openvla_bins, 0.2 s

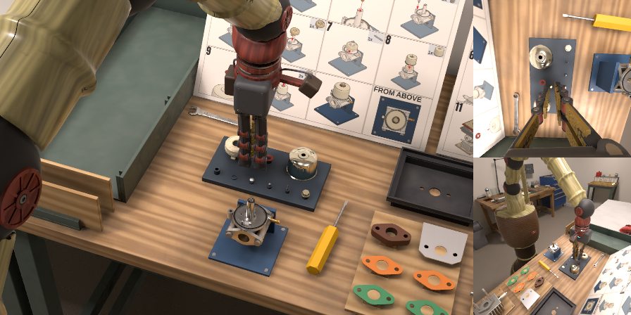R 29 -6 1270, -1 70 72, -26 69 -68, 12. Base. Camera 947, 2 -70 -71

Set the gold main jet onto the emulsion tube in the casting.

128 130 131 128 128 128 23 128 128 128
